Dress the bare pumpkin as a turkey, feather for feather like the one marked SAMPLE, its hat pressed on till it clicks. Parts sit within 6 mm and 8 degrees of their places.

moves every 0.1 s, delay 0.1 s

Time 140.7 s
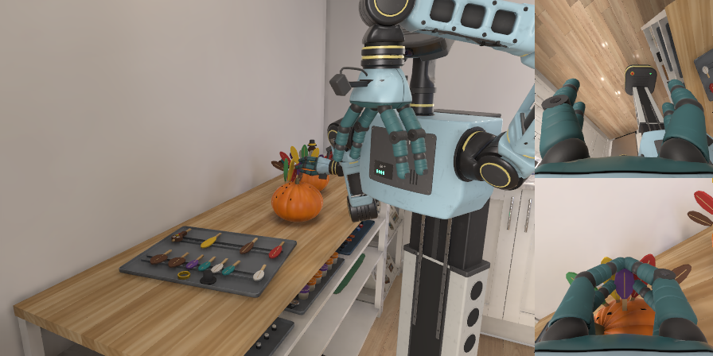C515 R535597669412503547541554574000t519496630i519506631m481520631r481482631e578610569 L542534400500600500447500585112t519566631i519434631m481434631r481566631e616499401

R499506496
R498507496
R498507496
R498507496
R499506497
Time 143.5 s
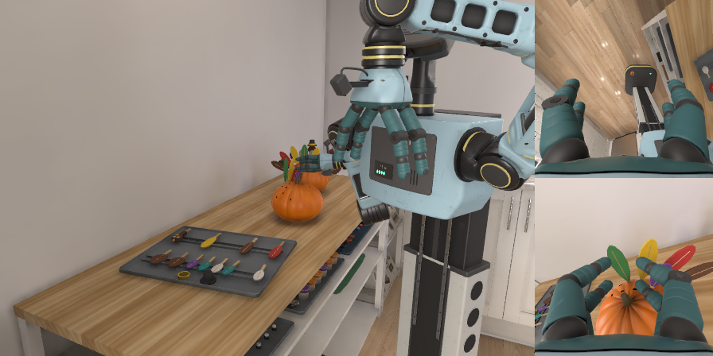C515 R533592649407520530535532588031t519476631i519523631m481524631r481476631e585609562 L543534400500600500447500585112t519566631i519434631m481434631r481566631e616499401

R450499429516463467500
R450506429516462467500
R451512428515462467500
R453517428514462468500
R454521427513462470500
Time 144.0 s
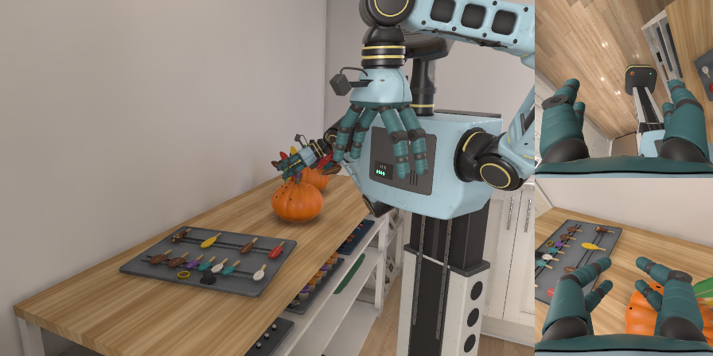C515 R513593621418557495497504600031t519476631i519523631m481524631r481476631e593604569 L542534400500600500447500585112t519566631i519434631m481434631r481566631e616499401

R456524427512463472500e482487546
R457526426512464474500e473487548
R459527426512466476500e469479556
R461528425512467478500e460475558
R463529423511469480500e447475554
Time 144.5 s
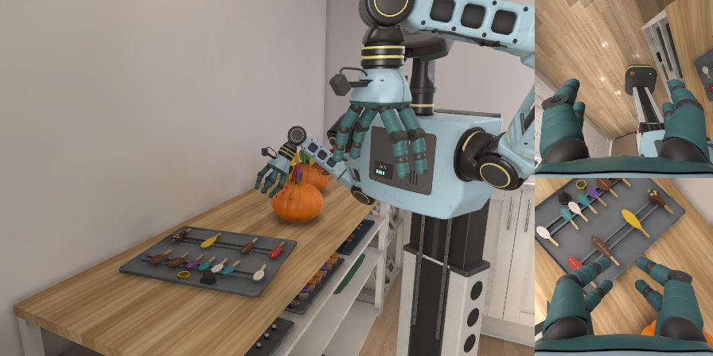C515 R496603592451584476451497587031t519476631i519523631m481524631r481476631e587598587 L542534400500600500447500585112t519566631i519434631m481434631r481566631e616499401

R465530422511470482500
R467530421511472484500
R468529420512474486500
R470528420513477488500
R473526422513479490500
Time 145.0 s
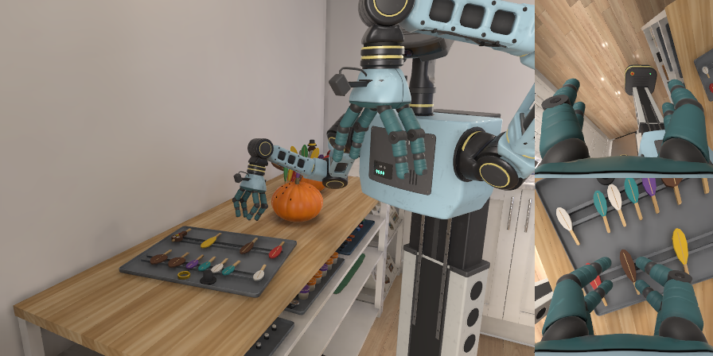C515 R483615561483596477422501562031t519476631i519523631m481524631r481476631e561590604 L542534400500600500447500585112t519566631i519434631m481434631r481566631e616499401

R477525426513482492500
R481523434513485494500
R483520443512488496500e433492463
R486518451511490497500
R488516457509491498500
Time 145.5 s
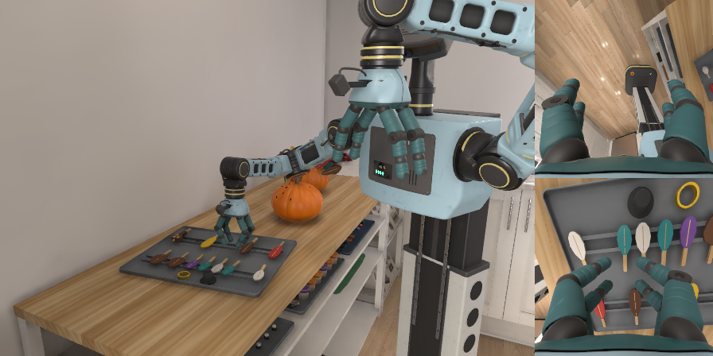C515 R475625534498600493410501543031t519476631i519523631m481524631r481476631e525580600 L542534400500600500447500585112t519566631i519434631m481434631r481566631e616499401

R492516465506492499500
R495514475504494500500
R498510486502496500500
hold
hold
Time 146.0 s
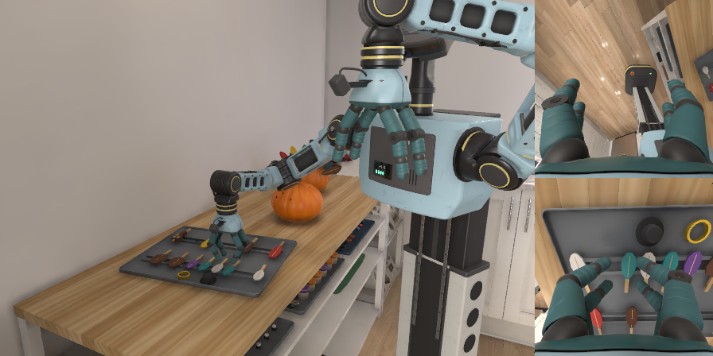C515 R472631523500600500406500535031t519476631i519523631m481524631r481476631e516586585 L542534400500600500447500585112t519566631i519434631m481434631r481566631e616499401

hold
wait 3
R500502502500502500500t500505500i500495500m500495500r500505500
R500505505500503500500
R499508508499505500500t500505500i500494500m500495500
R499510510500505501500t500505500i500494500m500495500r500505500
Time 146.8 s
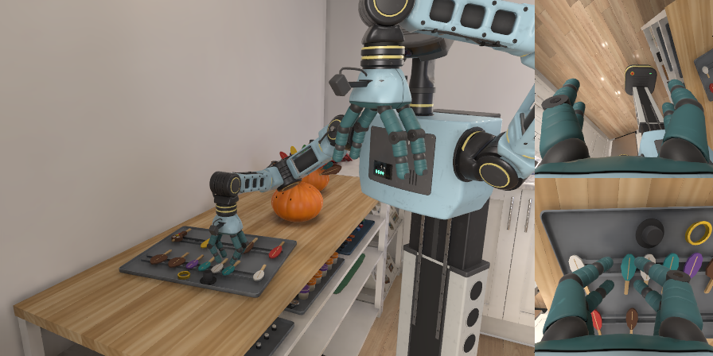C515 R472632523500600500407500536024t519480631i519520631m481521631r481479631e516586585 L542534400500600500447500585112t519566631i519434631m481434631r481566631e616499401

R499511510500505501500t500505500i500495500m500495500r500505500
R500512509500504500500t500505500i500494500m500495500r500505500
R500512507500503500500t500505500i500494500m500495500r500505500
R500511505500503500500t500505500i500494500m500495500r500505500
R500510503t500505500i500494500m500495500r500505500
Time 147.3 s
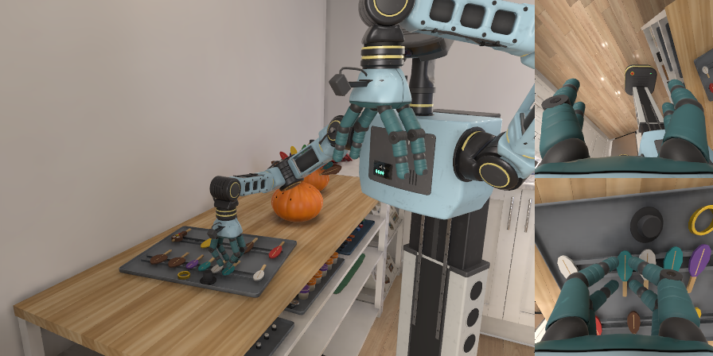C515 R471636526500600500409500541009t519487631i519512631m481514631r481485631e518586587 L542534400500600500447500585112t519566631i519434631m481434631r481566631e616499401

R501509502t500505500i500494500m500495500r500505500
R501507501t500505500i500495500m500495500r500505500
R501505500t500504500m500495500r500505500
R501503500m500495500r500505500
Rt500503499i500494498m500496499r500503499
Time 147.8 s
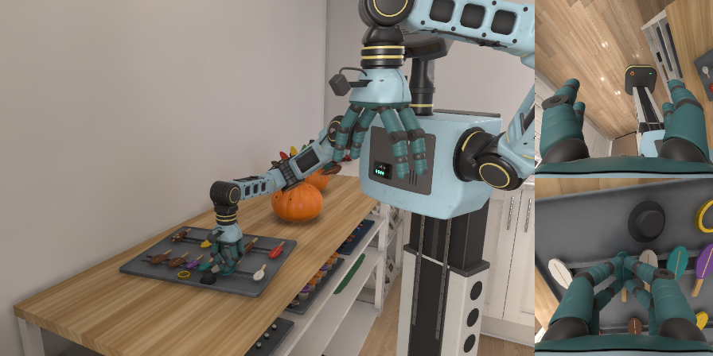C515 R471640527500600500410500543000t519493632i519507632m481507631r481492631e519587587 L542534400500600500447500585112t519566631i519434631m481434631r481566631e616499401

Rt500505498i500492497m500494498r500505498
Rm500494497
Ri500493497
hold
Rm500495498
Rt500504498
Ri500494497m500496498
hold
R502501500500499500500
R504501498500497500500t500503498
R506501496500495500500i500494497
R508500494500493500500r500504498
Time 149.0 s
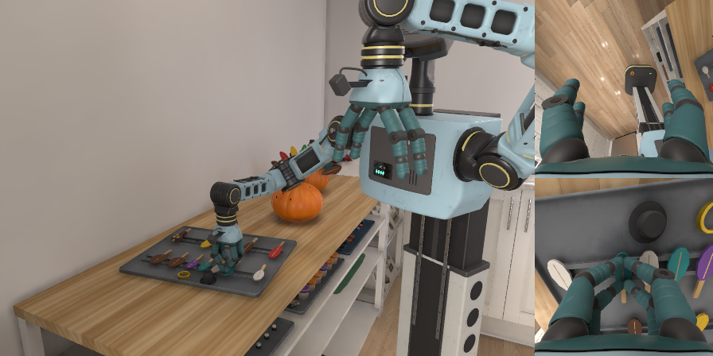C515 R471640527500600500409500542000t519494631i519506632m481506631r481493631e519587587 L542534400500600500447500585112t519566631i519434631m481434631r481566631e616499401

R508500493500493500500i500495498
R507500495t500503499
hold
hold
Ri500496498m500496498
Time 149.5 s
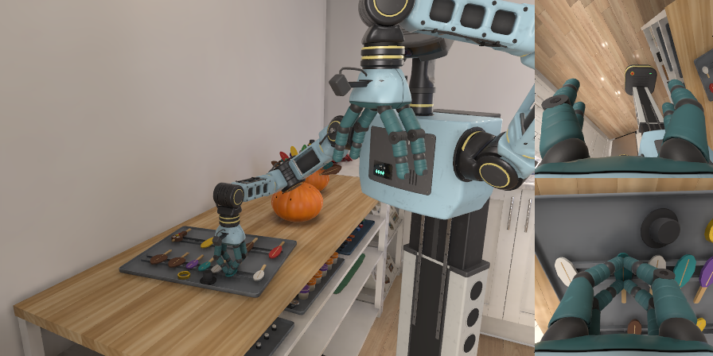C515 R473640525500600500406500535000t519493631i519506631m481506631r481493631e519587587 L542534400500600500447500585112t519566631i519434631m481434631r481566631e616499401

Rt500503499
hold
Rt500502499
R501497500t500506497i500490495m500491496r500508496
R501494500t500510495i500485492m500486492r500514492
R501488500t500505497i500491495m500491495r500509495
R501483500t500498500i500500499m500500499r500500499
R501480500t500482501i500518501m500518501r500483501
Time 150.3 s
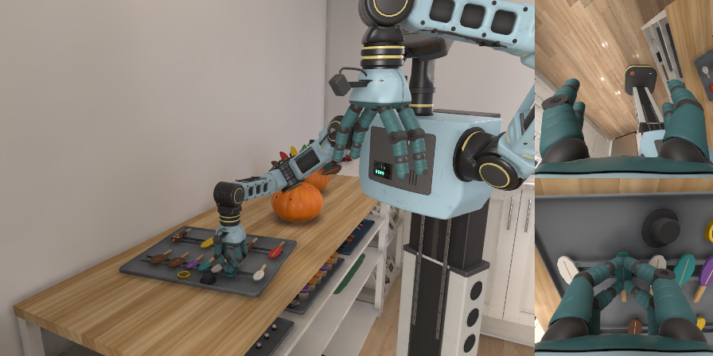C515 R473639525500600500406500535000t519494630i519506631m481505630r481494630e519587587 L542534400500600500447500585112t519566631i519434631m481434631r481566631e616499401

R500480501t500482501i500519501m500518501r500482501
R500485501
hold
Rt500499500i500502500
Rr500499500
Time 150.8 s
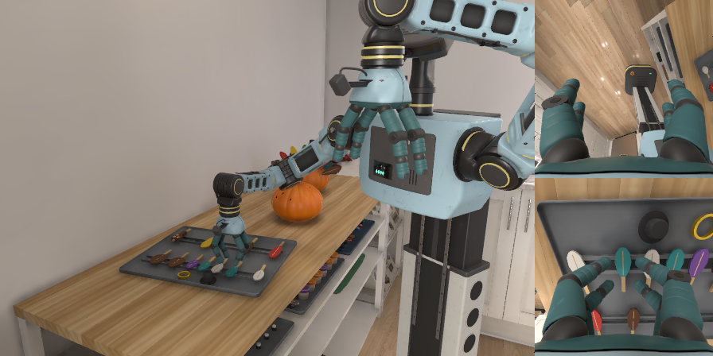C515 R473633525500600500406500535031t519476631i519524632m481523631r481477631e518586587 L542534400500600500447500585112t519566631i519434631m481434631r481566631e616499401

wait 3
R501502498
R500505496
R500509493500499500500
R499511493
R499513493
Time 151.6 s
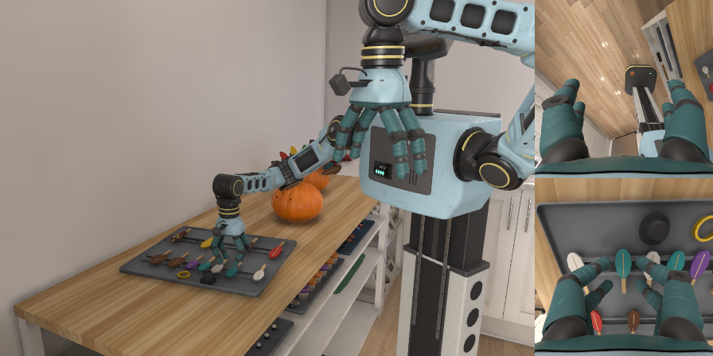C515 R473634524500600500406500535032t519476631i519524632m481524631r481476631e517586586 L542534400500600500447500585112t519566631i519434631m481434631r481566631e616499401

R499514494
R500514496
R500514497
R501512498
R501511499
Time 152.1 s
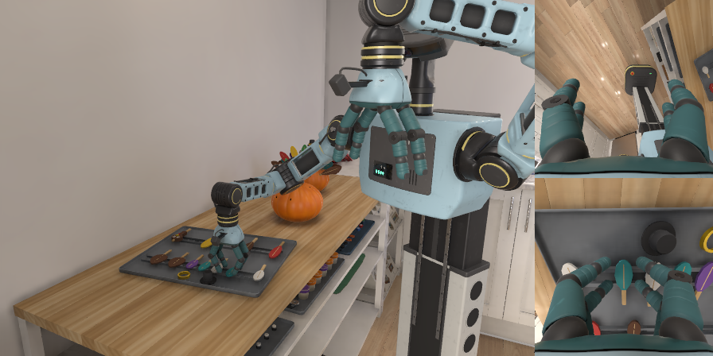C515 R472639522500600500406500534032t519476631i519524632m481524631r481476631e517589584 L542534400500600500447500585112t519566631i519434631m481434631r481566631e616499401

R501508500
R501506501
hold
R501502500
hold
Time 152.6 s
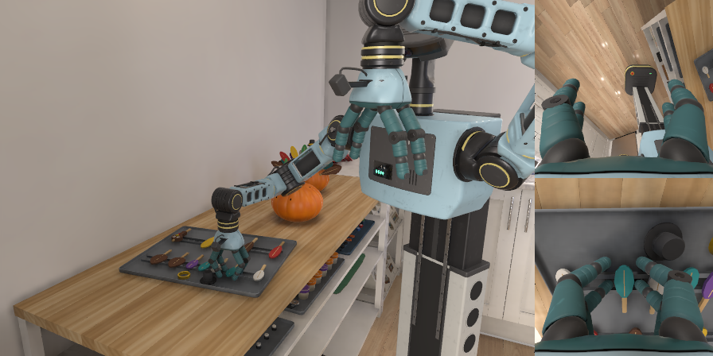C515 R472643522500600500406500534032t519476631i519524632m481524631r481476631e518589583 L542534400500600500447500585112t519566631i519434631m481434631r481566631e616499401

R501500500t500506500i500494500m500494500r500505500
hold
Rt500506500i500494500m500494500r500505500
Rt500506500i500494500m500499500r500501500
Rt500506500i500494500
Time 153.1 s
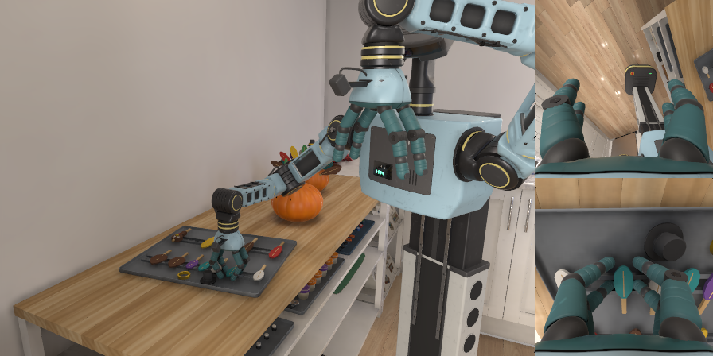C515 R472643521500600500406500534021t519482631i519519632m481520632r481479632e518590583 L542534400500600500447500585112t519566631i519434631m481434631r481566631e616499401

Rt500506499i500494499r500500499
Rt500506499i500494499m500499499
Rt500505500i500494500
Rt500504500i500495500
Rt500504500i500495500
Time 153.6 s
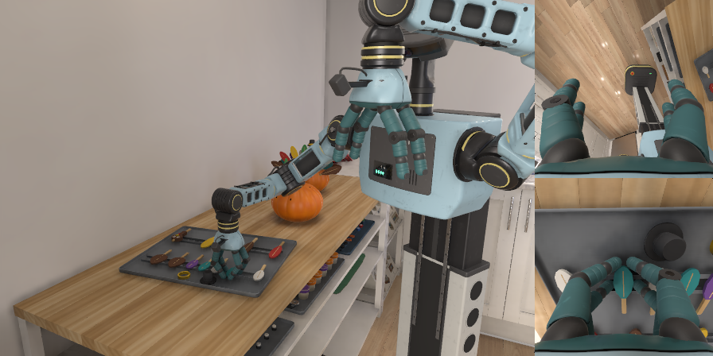C515 R472643521500600500406500534003t519491631i519510631m481521631r481478631e518590583 L542534400500600500447500585112t519566631i519434631m481434631r481566631e616499401

Rt500501500i500499500m500498500r500501500
Rt500507496i500488494m500486495r500513496
Rt500513493i500480488m500477490r500523491
Ri500480488m500477490r500523491
Rt500512494
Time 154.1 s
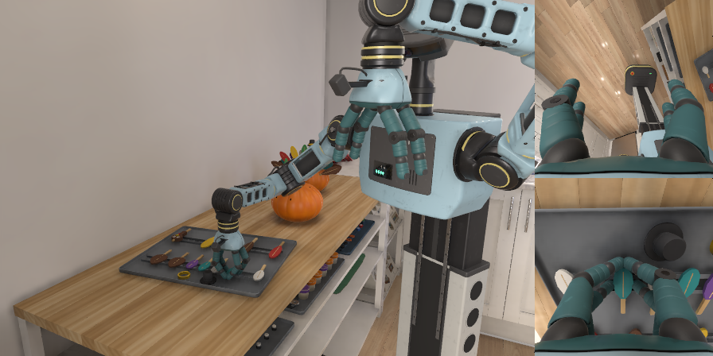C515 R472643521500600500406500534000t519494630i519506630m481519631r481479631e518590583 L542534400500600500447500585112t519566631i519434631m481434631r481566631e616499401

R501496500i500480488m500477490
R501493500t500512493r500523490
R501488500t500513493m500476489r500524490
R501485501i500479487m500475489r500525490
R501482501i500478487r500525489
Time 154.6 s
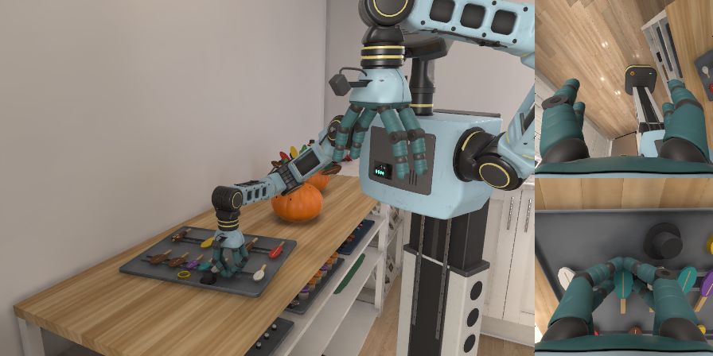C515 R473641521500600500406500534000t519495629i519505630m481518630r481480630e518589583 L542534400500600500447500585112t519566631i519434631m481434631r481566631e616499401

R501482501t499513493i500478486m500474488r500526489
R501486501t499514493i500477486
Rt499514492i500477485m500473487r500527488
Ri500476485
Rt500515491i500476484m500472486r500528487
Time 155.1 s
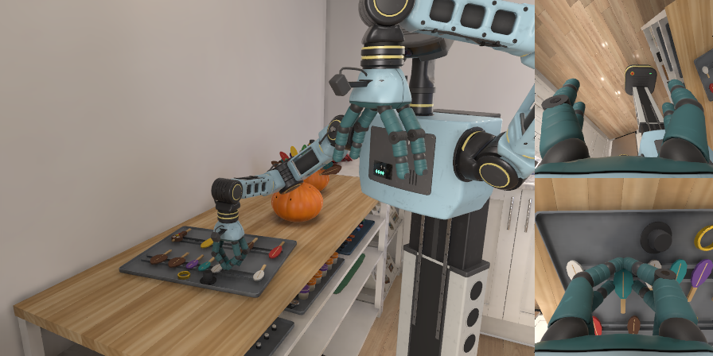C515 R472636522500600500406500534000t519495629i519505630m481518630r481480630e517588584 L542534400500600500447500585112t519566631i519434631m481434631r481566631e616499401

Ri500475484
Ri500475483m500471485r500529486
R501498502499501499500t500516491i500474483m500470485r500530486
R503493514497507498500
R506486529494514496500
R511483544492519494500
R515481554490521492500
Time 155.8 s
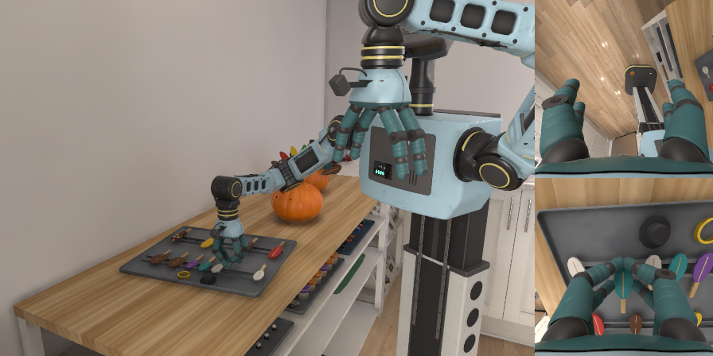C515 R473634525502600497408502540000t519495629i519505630m481518630r481480630e518586587 L542534400500600500447500585112t519566631i519434631m481434631r481566631e616499401

R518481557489520492500
R520481557488520492500e546486540
R524479560488521493500e559503529
R528477566488523494500
R533475575488525497500
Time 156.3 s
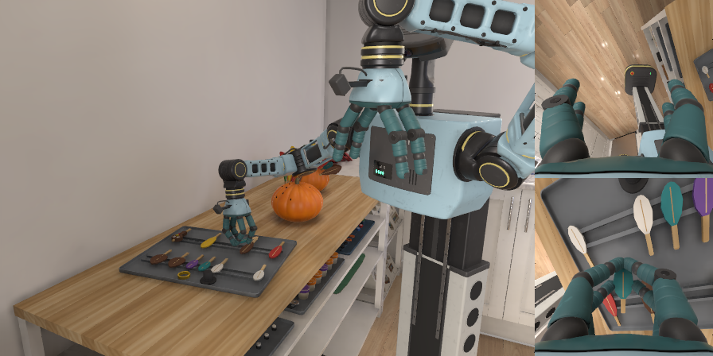C515 R479627545508598480423519561000t519495629i519505630m481518630r481480630e534580605 L542534400500600500447500585112t519566631i519434631m481434631r481566631e616499401

R537473580489527499500
R541472582489528501500
R544471581490529503500
R546471579490531506500
R547471577490532508500
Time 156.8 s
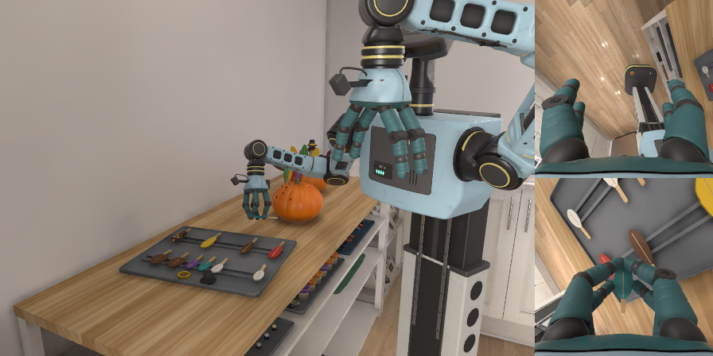C515 R492616574498592461449532579000t519495629i519505630m481518630r481480630e566588605 L542534400500600500447500585112t519566631i519434631m481434631r481566631e616499401

R548472576489533510500
R549473575489534512500e558495476
R550474575489535514500e553493475
R550474576489537516500e545494475
R550475576488538518500
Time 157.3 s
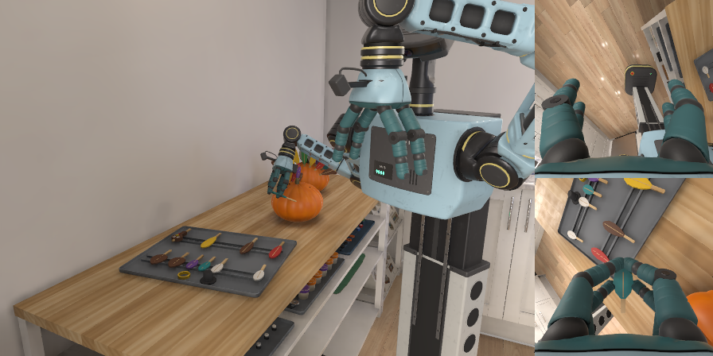C515 R509605603466583455481541589000t519495629i519505630m481518630r481480630e590589596 L542534400500600500447500585112t519566631i519434631m481434631r481566631e616499401

R550477575488539520500
R549480575488539521500
R549483575489540523500
R548487576490541524500
R547491577491541525500
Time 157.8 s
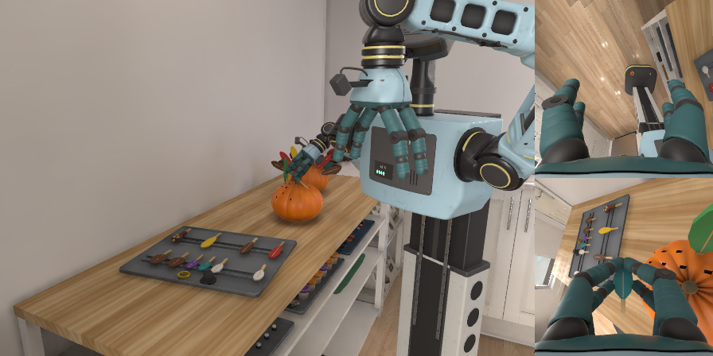C515 R526595633427562471514555583000t519495629i519505630m481518630r481480630e599590587 L542534400500600500447500585112t519566631i519434631m481434631r481566631e616499401

R544497578492542527500
R541503579494541528500
R536511578496540528500
R529518574498537527500
R518526565500532525500
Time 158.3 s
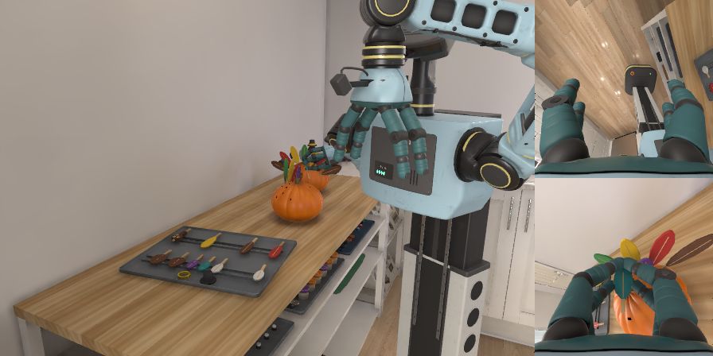C515 R542592664405530512530571563000t519495629i519505630m481518630r481480630e597594584 L543534400500600500447500585112t519566631i519434631m481434631r481566631e616499401

R507532552500527521500
R496531535500519516500
R488527519499513510500
R489518508
R493511502
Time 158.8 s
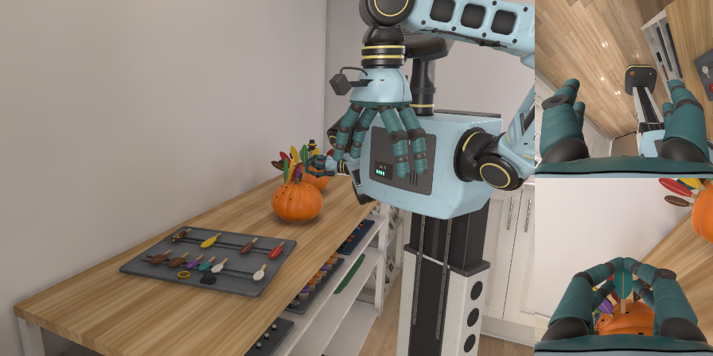C515 R544601685409504542528580553000t519495629i519505630m481518630r481480630e586600586 L542534400500600500447500585112t519566631i519434631m481434631r481566631e616499401

R498505500500502501500
hold
hold
R500500500
hold
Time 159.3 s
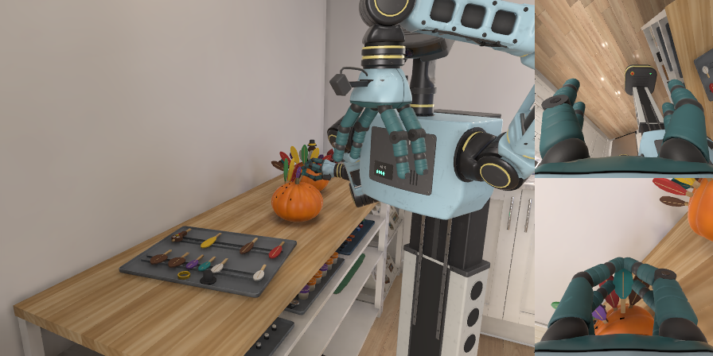C515 R543604685411502545528581552000t519495629i519505630m481518630r481480630e583601585 L542534400500600500447500585112t519566631i519434631m481434631r481566631e616499401

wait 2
R501500499
R501500497
R502500495
R501501494
R500502493
R499503493
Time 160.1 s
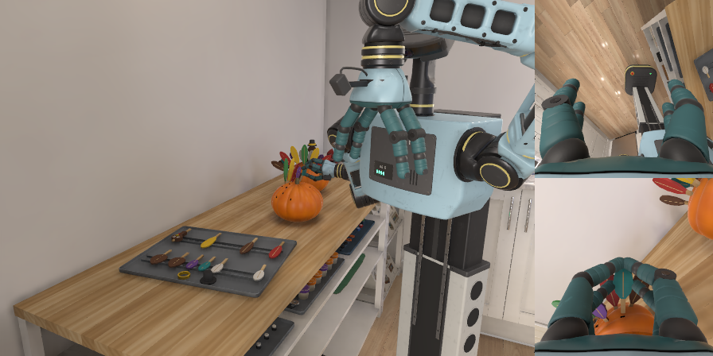C515 R543604684411502545529581552000t519495629i519505630m481518630r481480630e584602583 L542534400500600500447500585112t519566631i519434631m481434631r481566631e616499401

R498504494
R498505494
R497504494
R497504494
R497504494
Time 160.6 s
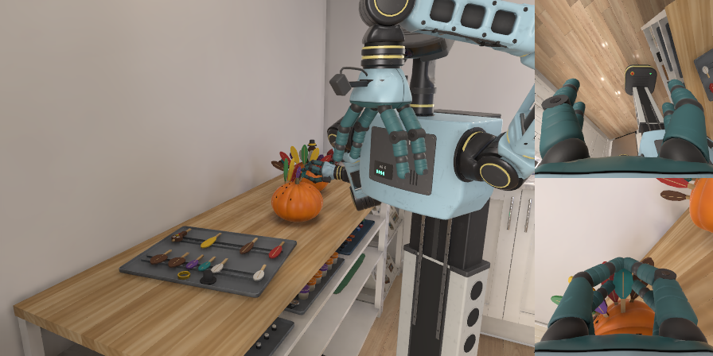C515 R542605682411502545528581552000t519495629i519505630m481518630r481480630e583603581 L542534400500600500447500585112t519566631i519434631m481434631r481566631e616499401

R498504494
R498504494
R498504494
R498505494
R497505494
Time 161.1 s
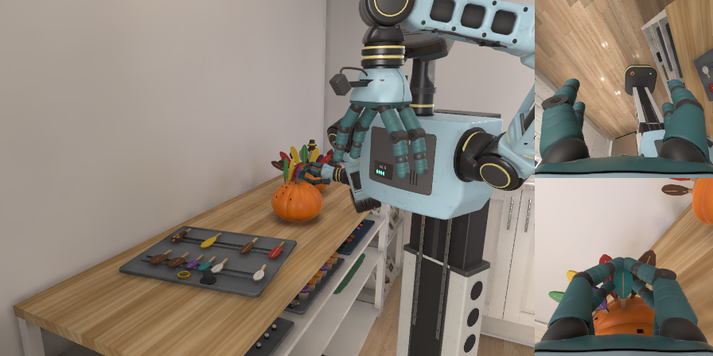C515 R541607680411502545528581552000t519495629i519505630m481518630r481480630e583605579 L542534400500600500447500585112t519566631i519434631m481434631r481566631e616499401

R497504494
R498503495
R499502497
hold
hold
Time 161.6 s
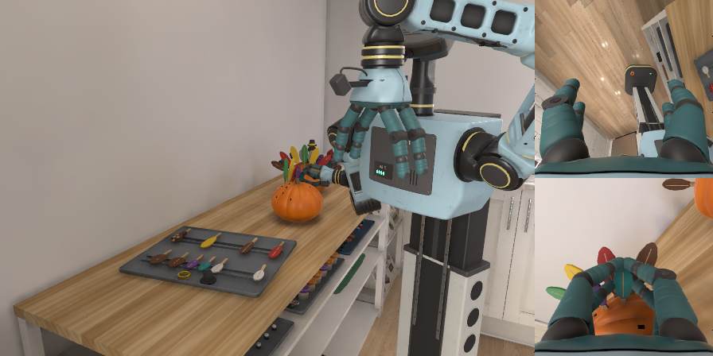C515 R540609678411502545528581552000t519495629i519505630m481518630r481480630e582606577 L542534400500600500447500585112t519566631i519434631m481434631r481566631e616499401

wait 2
Rt499508495i500484489m500478490r500523490
Rt499493500i500503498m500493497r500508497
Rt500483502i500517501m500504500r500498500
Rt500483503i500518503m500505501r500497501
Rt500488502i500516503m500505501r500497501
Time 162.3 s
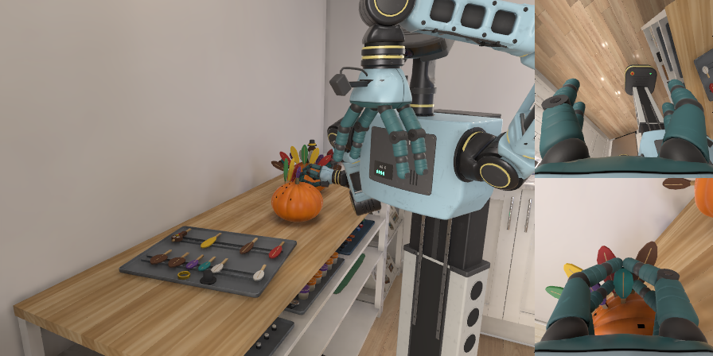C515 R540609677411502545528581552004t518488629i519509629m481520630r481479630e582606577 L542534400500600500447500585112t519566631i519434631m481434631r481566631e616499401

Ri500508501
Ri500503500m500501500r500499500
R501500499
R503500498
R505500497
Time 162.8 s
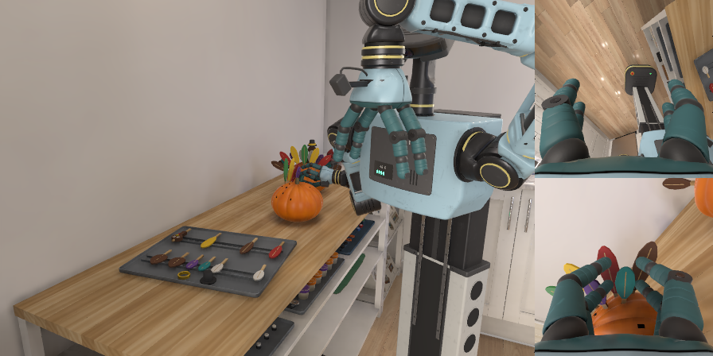C515 R540609677411502545528581552031t519476631i519524631m481524631r481476631e582606577 L542534400500600500447500585112t519566631i519434631m481434631r481566631e616499401

R510500495
R513498491501499499500t500501500i500499500m500499500r500501500
R517488479505495492500t500505498i500493498m500493498r500507498
R517477465510489484500t500501500i500499500m500499500r500501500e524495484
R509468448515480476500t500505499i500493498m500493498r500507498
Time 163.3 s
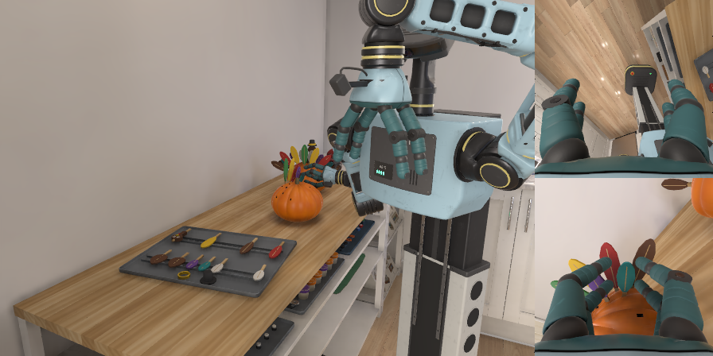C515 R543608675410503544529579553028t519478631i519522631m481522631r481478631e585606574 L542534400500600500447500585112t519566631i519434631m481434631r481566631e616499401

R498464435518471471500t500499501i500501501m500501501r500499501
R483468426518464468500t500500501
R472476422517460468500
R462487422514458469500
R455496423512458471500
